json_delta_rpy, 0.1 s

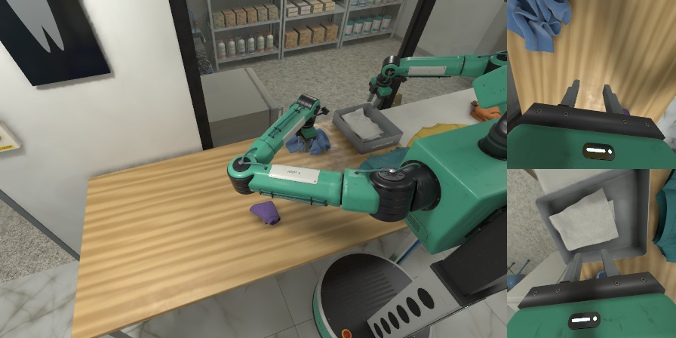R 699 -202 210, 16 0 -99, -99 6 -16, 38. L 530 250 207, 4 -6 -100, -100 0 -4, 46. Base. Camera -215 689 990, 64 -18 -74, -30 -95 -2

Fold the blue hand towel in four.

{"right": {"position": {"x": -5.1, "y": 6.6, "z": 1.7}, "rotation": {"roll": 0.2, "pitch": 0.2, "yaw": -1.2}}, "left": {"position": {"x": 10.5, "y": -2.6, "z": -4.5}, "rotation": {"roll": 0.5, "pitch": -0.6, "yaw": 0.0}}}
